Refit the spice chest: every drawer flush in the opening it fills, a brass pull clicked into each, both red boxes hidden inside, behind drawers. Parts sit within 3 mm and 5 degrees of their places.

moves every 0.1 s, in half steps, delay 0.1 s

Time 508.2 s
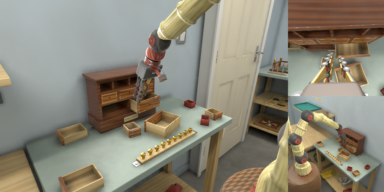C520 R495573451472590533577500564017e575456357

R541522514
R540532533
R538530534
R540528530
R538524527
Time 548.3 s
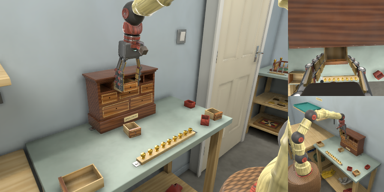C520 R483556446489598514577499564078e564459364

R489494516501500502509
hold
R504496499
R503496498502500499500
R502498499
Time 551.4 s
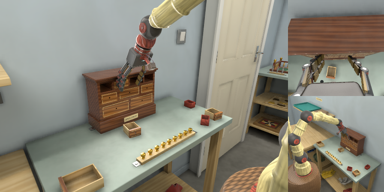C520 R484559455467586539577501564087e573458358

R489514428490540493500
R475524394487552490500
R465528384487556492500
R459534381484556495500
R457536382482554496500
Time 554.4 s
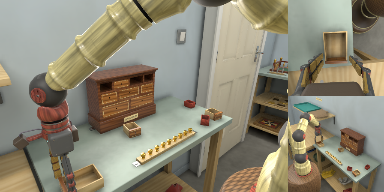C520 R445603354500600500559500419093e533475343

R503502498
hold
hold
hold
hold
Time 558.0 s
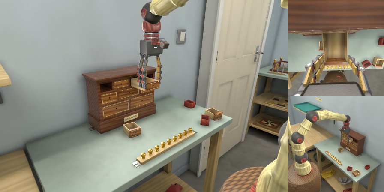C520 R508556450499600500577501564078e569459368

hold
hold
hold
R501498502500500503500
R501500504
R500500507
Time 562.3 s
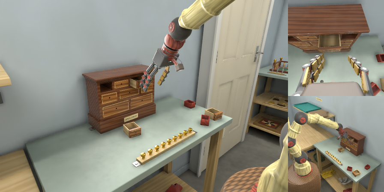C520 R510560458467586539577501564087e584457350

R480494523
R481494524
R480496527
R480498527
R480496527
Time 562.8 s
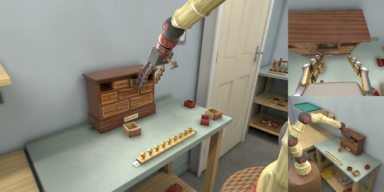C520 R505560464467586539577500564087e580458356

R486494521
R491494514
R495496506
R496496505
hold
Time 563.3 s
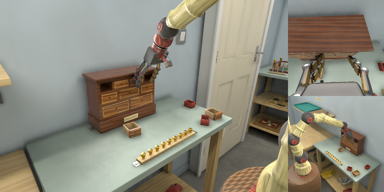C520 R501560469467586539577500564087e577459361

hold
hold
R534504492504524502482
R569512486505546504500
R594520495508560504500
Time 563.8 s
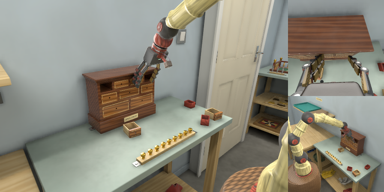C520 R501560470467586539577500564087e577459360

R600522517511564504500
R606534541511568502500
R606538558511568502500
R604542569512570499500
R602544573512570496500
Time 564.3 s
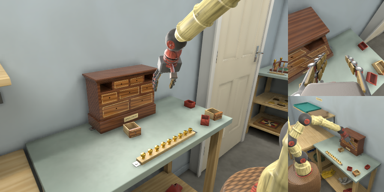C520 R526568475493581558599501510069e580462356

R597546577512570496500
R593550578512570496500
R586554578512568493500
R578560574511568492500
R561564562511564492500
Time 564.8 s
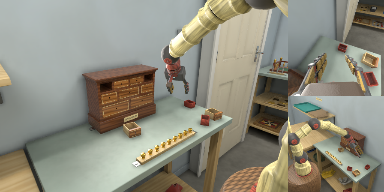C520 R549581495531576557588500453069e572476375

R542562546510558493500
R522542523506538495500
R510514507
Re491504514
R505496496502500499500
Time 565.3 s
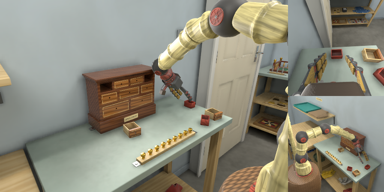C520 R558594505555571544563500422069e563491393

hold
R501502502
R504504502
R512516506
R519530508
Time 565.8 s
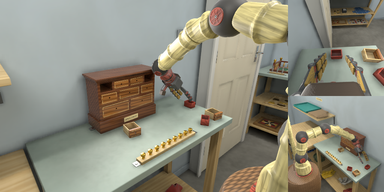C520 R558594505555571544563500422069e563491394

R517536510
R513536508
R509530506
R508522504
R506512501
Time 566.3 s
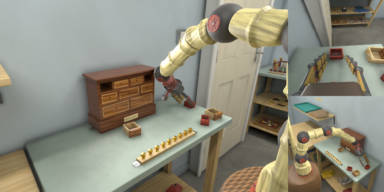C520 R561603508555571544562500422069e563496398

R504504499500498500474
R504500499
hold
hold
hold
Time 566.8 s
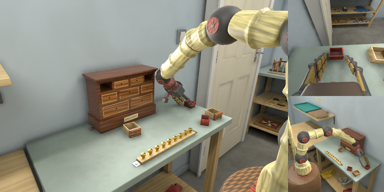C520 R562605508555571545563500423067e563497399

hold
hold
R482472479501486502500
R459448456501470502500
R435430429501456502500
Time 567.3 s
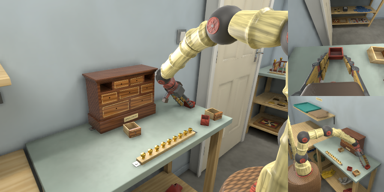C520 R561604507554571546565500424054e563495397

R423434413498452501500
R410440410497452500500
R407444412497454500500
R405446413497456500500
R404446412498456501500
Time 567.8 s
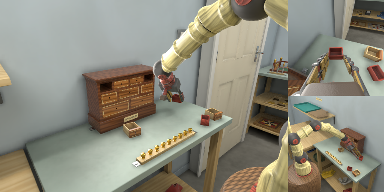C520 R540588487531570564590501456054e569479371

R401446411498454501500
R401448411498454501500
R399450415497456500500
R398450417497456500500
R395448416498454501500
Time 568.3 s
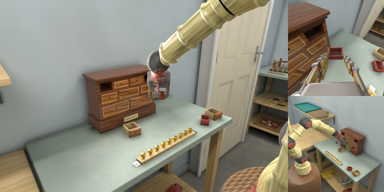C520 R518577466507570571600500490054e576470353

R395448416498452501500
R393448417498450501500
R390450420498450501500
R388452424498446501500
R393454430498444501500
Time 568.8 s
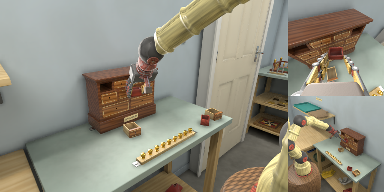C520 R489563443476571567594500534054e581464344

R418464451498454501500
R447476472498470501500
R473488490498484501500
R488492497501492502500
R499496498
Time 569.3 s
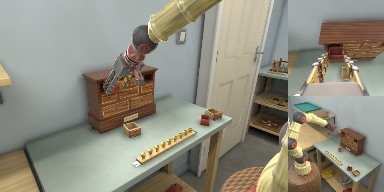C520 R470556432456571555578500563054e580458344

hold
R502494499
hold
hold
hold
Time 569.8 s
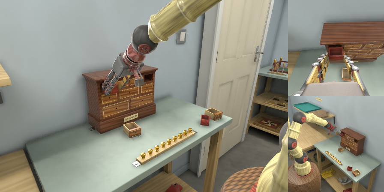C520 R470556432455570555577500564054e580458344

hold
R503496500500498500500
R498496501500496500500
R495498504500496500500
R495498506
R496496508
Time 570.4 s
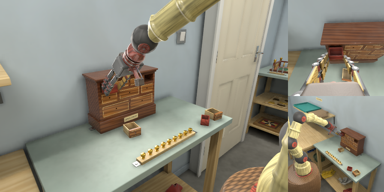C520 R469556432454571554576500565054e579458344

R496494508
R496496508
R494496509
R494496509
R494496509
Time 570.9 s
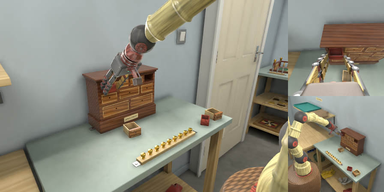C520 R467556435454571554576500565054e577458346

R494496509
R496496508
R496496508
R495498506
R495498506
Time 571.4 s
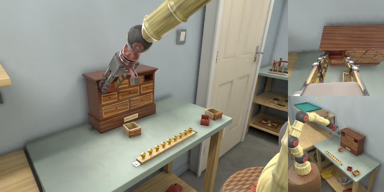C520 R465556437454571554576500565054e575458348

hold
hold
R500496503500500500510
R501496502500500500509
hold
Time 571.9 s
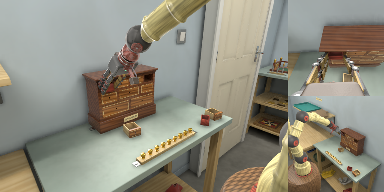C520 R464556438454571553575500566054e574458349

hold
hold
hold
hold
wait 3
R515496484500502503500
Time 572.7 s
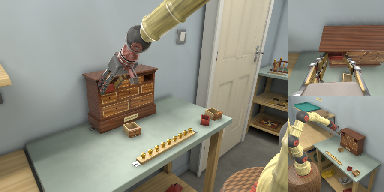C520 R464557438454571553575500566063e574458349

R531498472500504503500
R549508488
R552516519498502501500
R531516534
R503508528
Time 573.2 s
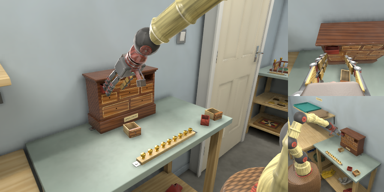C520 R471557435454570554576501564063e579458346

R489496516
R492494509
R494492509
R494496509
R494498509
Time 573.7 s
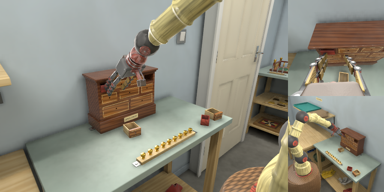C520 R471559441454571554577501564063e576458349

R496496505
R500494503
hold
hold
hold
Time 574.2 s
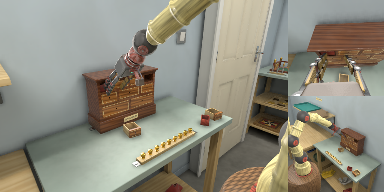C520 R469559443454571554577501564063e574458350

R524518479499502498508
R549540458495504496500
R566564448491508492500
R565574454486512488500
R562590459482516486500
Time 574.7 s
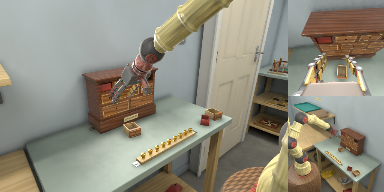C520 R477567437457573553578501562070e578460347

R558594464482516486500
R553592468480516487500
R544580472482514489500
R526550485487510492500
R511518494
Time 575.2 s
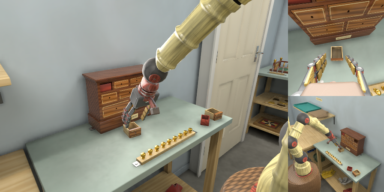C520 R491592428474586544587501550071e574463350

hold
hold
hold
R501512502
R501526504500498500500
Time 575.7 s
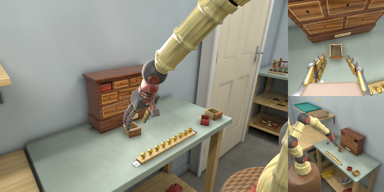C520 R492593428475587543587501549071e573463351

R501536504
R499534506
R500532503
R500526503500500500474
R501518502
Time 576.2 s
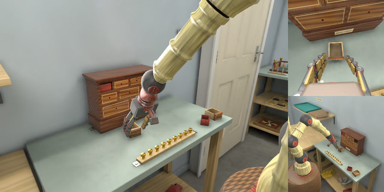C520 R491602429475587543587500550071e569468354

R501510502
hold
hold
hold
hold
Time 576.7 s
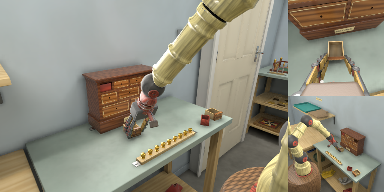C520 R491604429475587543587500550056e568470355

R498468497
R491434494
R477398492
R469384488500498500500
R459374488500494500500
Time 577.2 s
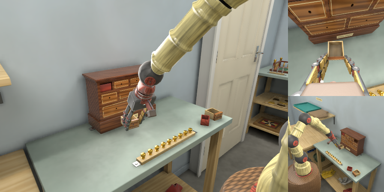C520 R488591428475587543587500550056e570464352

R456374488500488500500
R451376492500484500500
R451384494500482500500
R460412500498482501500
R472442503498486501500
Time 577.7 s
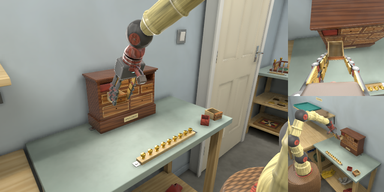C520 R476561426470587540580500560056e575455347

R486472505500492500500
R494484502501496502500
hold
R503494498
hold
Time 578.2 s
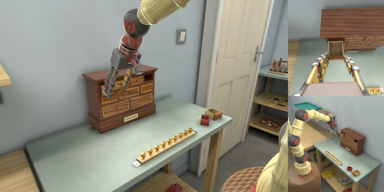C520 R473556427468587538577500564056e576453347

R503496500
hold
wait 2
R503496500
R501494504
R499494508499500498500
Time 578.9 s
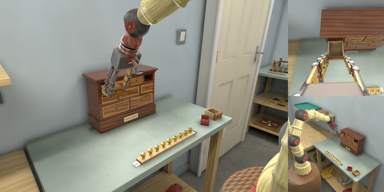C520 R473556427468587538577500564056e576453347

R497494510
R494496509
R495496506
R496496505
R496496505
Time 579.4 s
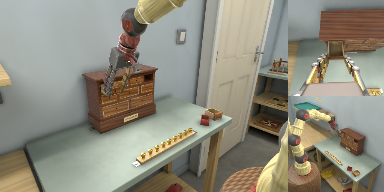C520 R471556430469587538577500564056e573454349

R498496507
R498496504
hold
hold
hold
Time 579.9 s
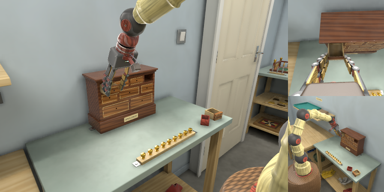C520 R470556431468587538577500564056e572454350

R493496510
R482496523
R477498532
R477498530501500502510
R488496517501498502509
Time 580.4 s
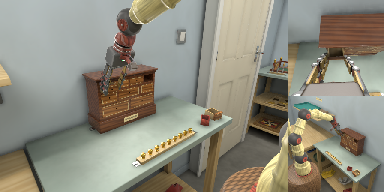C520 R467556435469587538577500564056e568455353

hold
R504494499501500502500
hold
hold
hold
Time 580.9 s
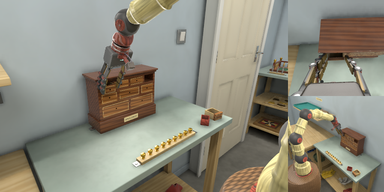C520 R465556437468587538577500564065e567456354

hold
hold
R514496485
R524496472501500502500
R531496464
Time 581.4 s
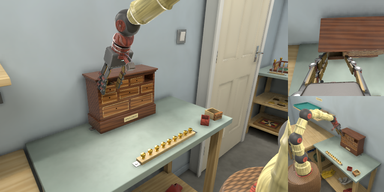C520 R466556436468587538577500564065e568455354

R533498470500500503500
R536506495
R539514518
R522512529
R499502526
